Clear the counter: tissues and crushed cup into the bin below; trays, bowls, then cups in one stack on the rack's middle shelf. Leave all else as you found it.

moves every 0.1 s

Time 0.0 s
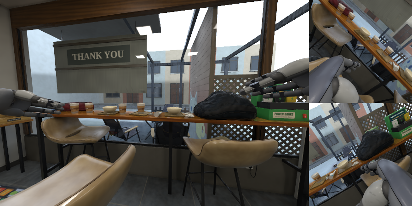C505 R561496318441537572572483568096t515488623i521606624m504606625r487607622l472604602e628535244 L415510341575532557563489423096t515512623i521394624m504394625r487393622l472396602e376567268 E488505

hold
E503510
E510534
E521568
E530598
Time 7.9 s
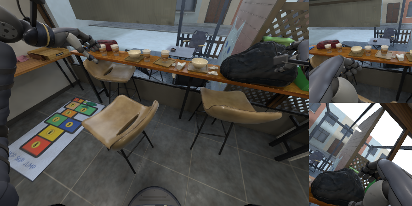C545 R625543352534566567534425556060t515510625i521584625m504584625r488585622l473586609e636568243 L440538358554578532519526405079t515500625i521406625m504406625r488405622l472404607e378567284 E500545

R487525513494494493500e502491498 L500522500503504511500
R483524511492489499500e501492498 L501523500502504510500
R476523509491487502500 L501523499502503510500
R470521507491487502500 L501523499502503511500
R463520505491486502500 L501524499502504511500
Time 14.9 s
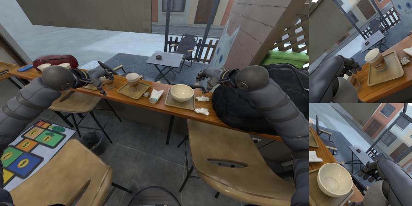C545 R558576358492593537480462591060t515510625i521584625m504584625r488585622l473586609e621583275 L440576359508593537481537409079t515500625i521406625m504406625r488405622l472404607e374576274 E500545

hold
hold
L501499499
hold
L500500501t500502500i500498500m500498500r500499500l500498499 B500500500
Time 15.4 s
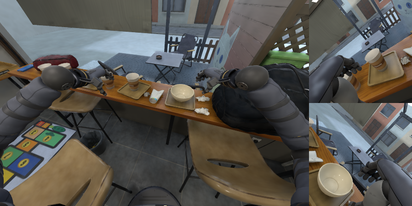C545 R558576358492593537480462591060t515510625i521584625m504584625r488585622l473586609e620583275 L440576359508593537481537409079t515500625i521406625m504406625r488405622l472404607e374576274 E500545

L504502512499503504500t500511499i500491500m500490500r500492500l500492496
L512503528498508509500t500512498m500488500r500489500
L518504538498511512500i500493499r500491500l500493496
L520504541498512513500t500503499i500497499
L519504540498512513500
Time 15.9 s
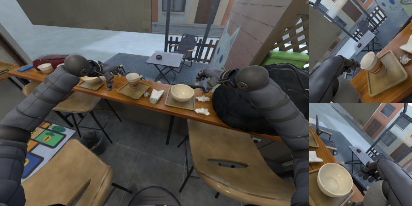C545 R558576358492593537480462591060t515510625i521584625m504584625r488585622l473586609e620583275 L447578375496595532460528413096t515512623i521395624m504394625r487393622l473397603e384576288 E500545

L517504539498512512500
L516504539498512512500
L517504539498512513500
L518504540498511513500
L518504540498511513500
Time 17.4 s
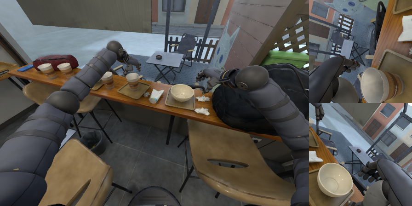C545 R558576358492593537480462591060t515510625i521584625m504584625r488585622l473586609e620583275 L461587409472590532426500433096t515513623i521394624m504394625r487393622l472397603e419564313 E500545

L499522500
L500521500
L500521500
L500514500e497504498
L500506500
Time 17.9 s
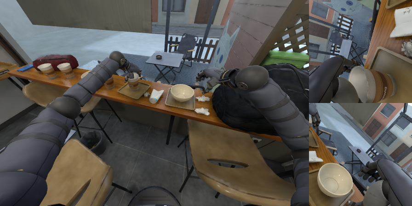C545 R558576358492593537480462591060t515510625i521584625m504584625r488585622l473586609e620583275 L461596409472590532426501433096t515513623i521394624m504394625r487393622l472397603e418569312 E500545

hold
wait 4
L500499499
hold
L500500499
hold
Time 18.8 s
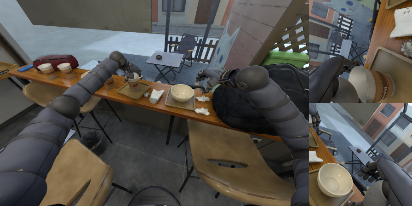C545 R558576358492593537480462591060t515510625i521584625m504584625r488585622l473586609e620583275 L461596409472590532426501433096t515513623i521394624m504394625r487393622l472397603e417569312 E500545

hold
Lt500489502i500505501m500506500r500506500l500505503
Lt500483502i500512501m500512500r500512500l500510505
Lt500485501i500513501m500512500r500511500l500510505
Lt500496500i500510500m500511500r500511500l500504502
Li500499500m500501500r500505500l500501501
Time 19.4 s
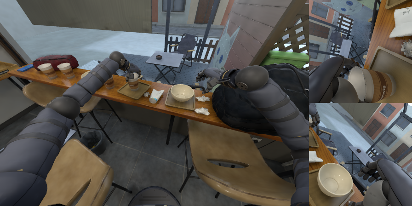C545 R558576358492593537480462591060t515510625i521584625m504584625r488585622l473586609e620583275 L461597409472590532426501433080t515500624i521407625m504405625r488407622l472407608e417569312 E500545

Lt500493501i500499500
Lt500486501i500502501
Li500505501m500501500
Lt499489500i500507500m500505500l500501501
Li500507500
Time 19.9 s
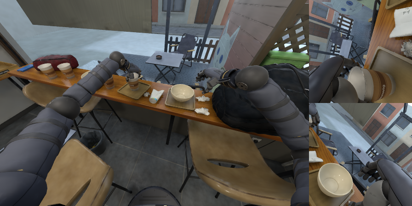C545 R558576358492593537480462591060t515510625i521584625m504584625r488585622l473586609e620583275 L461597409472590532426501433077t516497625i521406626m504404625r487407622l472407608e417569312 E500545

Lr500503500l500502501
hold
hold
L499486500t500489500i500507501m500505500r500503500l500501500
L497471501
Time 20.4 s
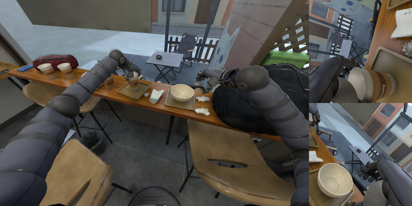C545 R558576358492593537480462591060t515510625i521584625m504584625r488585622l473586609e621583275 L461593409472590532426501433073t515495625i521408626m504406625r487408621l472410609e418568312 E500545

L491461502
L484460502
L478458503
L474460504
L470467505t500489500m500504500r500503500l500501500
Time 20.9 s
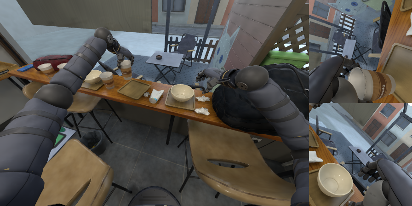C545 R558576358492593537480462591060t515510625i521584625m504584625r488585622l473586609e621583275 L451572411472590532425501433071t515494625i521409626m504407625r487409621l472410609e417557313 E500545

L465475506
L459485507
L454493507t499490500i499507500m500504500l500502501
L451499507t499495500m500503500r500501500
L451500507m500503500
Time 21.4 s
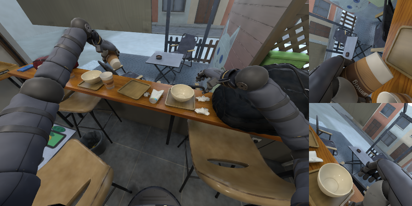C545 R558576358492593537480462591060t515510625i521584625m504584625r488585622l473586609e621583275 L427566414472591532425501433058t515487625i521415626m504412625r487412621l472413610e414550312 E500545

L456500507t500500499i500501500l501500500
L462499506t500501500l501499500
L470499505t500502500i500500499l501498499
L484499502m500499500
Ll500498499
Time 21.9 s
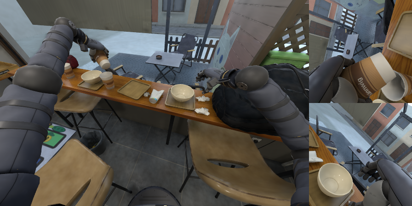C545 R558576358492593537480462591060t515510625i521584625m504584625r488585622l473586609e620583275 L412566417472590532425501434061t515490624i521414625m504413625r487412621l473414610e417541313 E500545

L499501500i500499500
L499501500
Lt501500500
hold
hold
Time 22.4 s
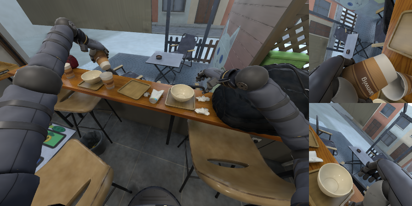C545 R558576358492593537480462591060t515510625i521584625m504584625r488585622l473586609e620583275 L412566417472590532425501433063t515491624i521413625m504413625r487412621l473413610e417542313 E500545

L499501501503500504500
L498503501507499507500t499500500
L498506500509498509500e467529488
L498506500510498510500e472523489
L499506501511498511500
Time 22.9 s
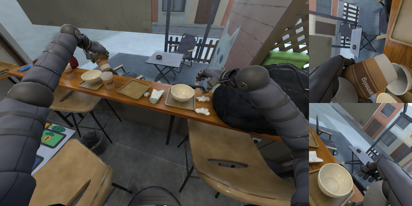C545 R558576358492593537480462591060t515510625i521584625m504584625r488585622l473586609e621583275 L411568418458580543427499431064t515491624i521413625m504413625r487412621l473413610e406552309 E500545

L500505501512498511500t500499500
L500506501511498511500
L498506502511498511500
L497506502511498511500
L498507501511498511500
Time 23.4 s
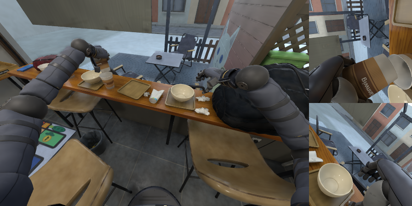C545 R558576358492593537480462591060t515510625i521584625m504584625r488585622l473586609e621583275 L409570419442559556430499428064t515492624i521413625m504413625r487412621l473413610e398561304 E500545

L498507501511498511500
L499506502511498511500
L498507502511497511500
L498507502511497511500
L499505502508498509500
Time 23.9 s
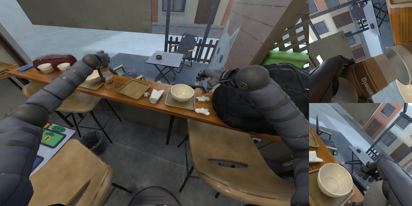C545 R558576358492593537480462591060t515510625i521584625m504584625r488585622l473586609e620583275 L408573420429534562434500425064t515492624i521413625m504413625r487412621l473413610e395568301 E500545

L499502501504499505500
hold
L500499499
hold
L500506500
L500517501
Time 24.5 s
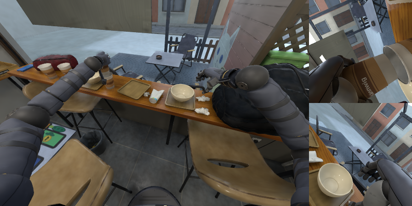C545 R558576358492593537480462591060t515510625i521584625m504584625r488585622l473586609e620583275 L408574421428531563434500425064t515492624i521413625m504413625r487412621l473413610e396570301 E500545

L501525501
L501527501
L501524501
L500519500
L500515500
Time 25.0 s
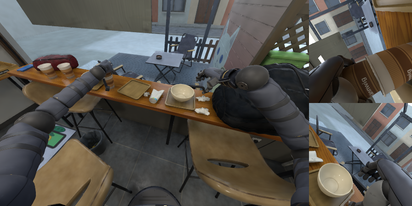C545 R558576358492593537480462591060t515510625i521584625m504584625r488585622l473586609e620583275 L408586421428531562434500425064t515492624i521413625m504413625r487412621l473413610e397576300 E500545

L500513499
L500509499
L500504500
hold
hold
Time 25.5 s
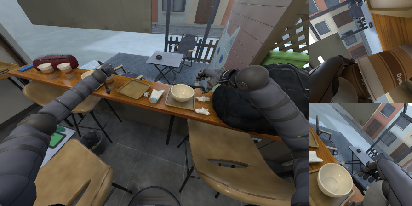C545 R558576358492593537480462591060t515510625i521584625m504584625r488585622l473586609e621583275 L408591421428531562434500425064t515492624i521413625m504413625r487412621l473413610e398578299 E500545

hold
Lt500499500l500498500
Lt500499500l500499500
Lt500502500i500498500m500498500r500498500l500499500
Lt500503500i500497500m500497500r500497500l500498499
Lt500504500i500496500m500495500r500495500l500497499
Lt500509500i500492500m500492500r500492500l500492497
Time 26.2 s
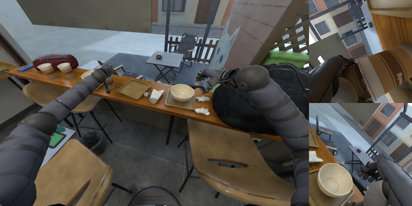C545 R558576358492593537480462591060t515510625i521584625m504584625r488585622l473586609e620583275 L408590421428531563434500425070t515495624i521410625m504410625r487409621l473412609e397578299 E500545

Lt500517499i500489501m500485500r500489500l499488495
Lt500516498i500487499m500487500r500487500l500492496
Lt500509499l499493496
Ll499494497
Ll499494497
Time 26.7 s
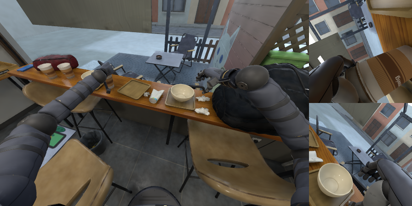C545 R558576358492593537480462591060t515510625i521584625m504584625r488585622l473586609e620583275 L408590421428531563434500425096t515513623i521396625m504394625r487394622l473401605e397578299 E500545

Ll499494497
hold
hold
hold
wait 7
L502499498
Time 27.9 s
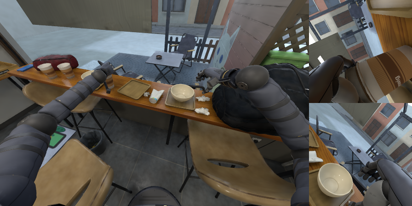C545 R558576358492593537480462591060t515510625i521584625m504584625r488585622l473586609e620583275 L408590421428531563434500425096t515513623i521395625m504394625r487393622l472396602e397578299 E500545

L506499494
L512497489
L518496484
L521495481e494500495
L522496481500500500500
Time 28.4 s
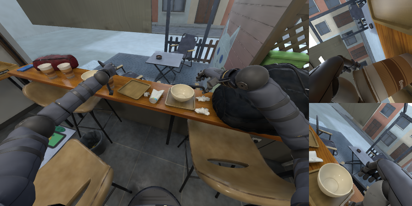C545 R558576358492593537480462591060t515510625i521584625m504584625r488585622l473586609e620583275 L415589415428531563434500425096t515513623i521395625m504394625r487393622l472396602e395579297 E500545

L522495481
L523496481
L517496485
L508498492
L501499498500500500500
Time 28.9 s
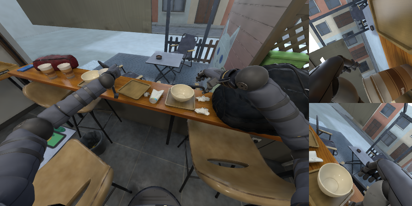C545 R558576358492593537480462591060t515510625i521584625m504584625r488585622l473586609e620583275 L424587407429531563434501425096t515513623i521395625m504394625r487393622l472396602e394581296 E500545

hold
hold
hold
R499498499499494497500t500496500i500504500m500504500r500504500l500504499 L514502497498499493500t500496501i500504501m500504500r500504500l500503502
R498497498499489493500t500490500i500510500m500510500r500510500l500509497 L526503495496498486500t500488502i500512501m500512500r500512500l500509505
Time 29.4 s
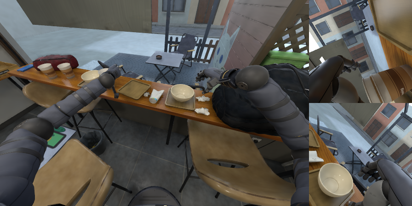C545 R558576358492593536477463590062t515509625i521585625m504585625r488586622l473588609e621583275 L426588406429534562435502424096t515512623i521397625m504395625r487395622l472396603e396581297 E500545

R499497497499487492500 L532504494496497483500t500487501m500512500r500512500
R499497497498486492500 L532504493496497483500t500487500i500508499m500512500r500512500l501509504
R498497498498486492500 L531505493495497483500t500490500i500508499m500512500r500512500l501510503
R497496498498487492500 L530504494495497483500t500488500i500510500m500512500r500512500l500511502
R497496497498487492500 L530505494496497483500t500494500i500510500m500505500r500505500l500507501
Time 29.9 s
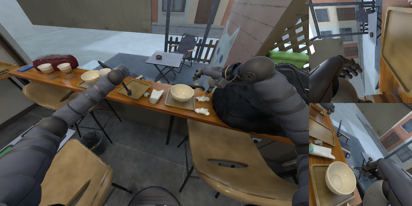C545 R557574357498595532450471582080t515500625i521594625m504594625r488595622l473595607e621578277 L444591403441560555442515420062t515492625i521415625m504416625r487416622l473414609e404585301 E500545

R498496497499486492500 L530505493496497483500t500496500i500505500m500505500r500505500l500504500
R498497498499486492500 L530505493495498483500t500497500i500503500r500503500l500502500
R498497497498487493500 L530504494496498484500t500497500m500502500l500502500e515504505
R497496497498487493500 L530505494496497484500t500498500m500501500e515504505
R497496497498487492500 L529505493495497483500t500498500i500502500m500501500
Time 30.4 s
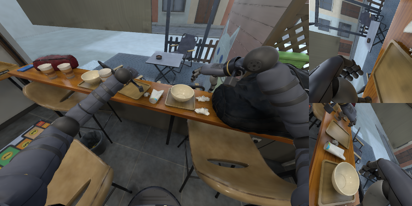C545 R556573355504595530428482567080t515499625i521594625m504594625r488595622l473595606e620575281 L461594399461579547452526416051t515486624i521421626m504420625r487420622l472418609e413588304 E500545

R497497498498487492500 L529505493495497483500t500499500i501500500
R498497498499487492500 L529505494496497483500
R498497497499486492500 L530506494496497483500i500499500
R498497497498486492500 L530505494496498483500
R497496497498487492500 L529506493496498483500m500499500
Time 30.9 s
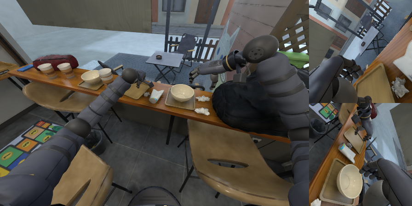C545 R555571354511595529412496547080t515499625i521594625m504594625r488595622l473595606e617572286 L477598395486591538466532412049t515485624i521421626m504421625r487420622l472418609e422593304 E500545

R497497497498488493500 L527506494496497485500
R498498498499492495500 L517503496497498491500
hold
L500500499500500499500
hold
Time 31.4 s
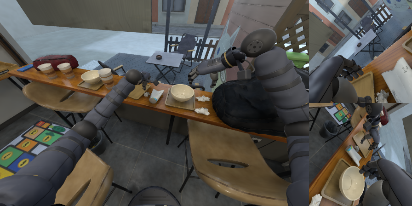C545 R554570353515594529407504536080t515499625i521594625m504594625r488595622l473595606e615570289 L486599393499594534473532409050t515485624i521421626m504420625r487420622l472418609e427596304 E500545

L499503500
L498516500
L498531499
L498535499
L498531499
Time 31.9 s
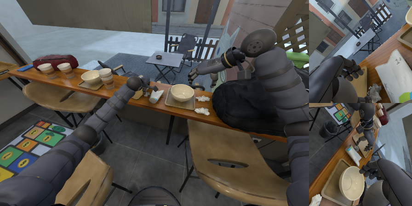C545 R554570353515594529407504536080t515499625i521594625m504594625r488595622l473595606e615570289 L485610393499594534473532409050t515485624i521421626m504420625r487420622l472418609e426601300 E500545

L499523499
L500517499
L500508500
Lt501501500
hold
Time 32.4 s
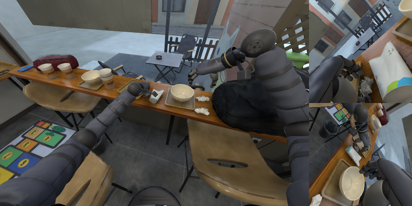C545 R554570353515594529407503536080t515499625i521594625m504594625r488595622l473595606e615570289 L485616393499594534473533409048t514484624i521421626m504420625r487420622l472418609e426603299 E500545

Lt501503500
Lt501497501i500504500m500505500r500504500l500503500
L500505501t501496501i500505500r500505500l500504500
Lt501496500i500506500m500505500r500505500l500504500
L501506502t501495500i500506500m500505500r500505500l500504500
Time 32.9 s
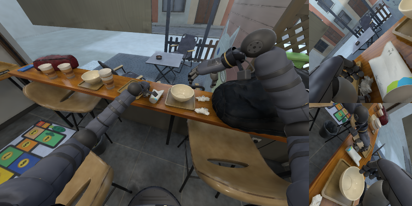C545 R554570353515594529407504536080t515499625i521594625m504594625r488595622l473595606e615570289 L485616393499594534473532409041t514481625i521426626m504425625r487425622l472422609e426603299 E500545

L501506503t501496500i500506500m500505500r500505500l500504500
L500506502t501496500i500506500m500505500r500505500l500504500
L500506501t501496500i500506500m500505500r500505500l500504500
L500506501t501497500i500506500m500505500r500505500l500505500
L500506501t501497501i500507500m500506500r500505500l500505500
